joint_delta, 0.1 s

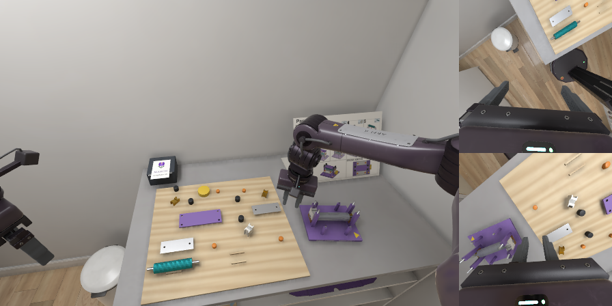R joints 89 60 -103 88 -75 0 -25, 495 -368 155, 0 0 -100, 60 80 0, 29. L joints 144 46 -139 111 -73 30 98, 454 271 351, 0 0 -100, -71 -70 0, 110. Torso joints 881. Base. Camera 137 -28 742, 73 -25 -64, -32 -95 0

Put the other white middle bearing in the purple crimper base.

R465436521505506477652503 L501502500503499500501500 B500500500
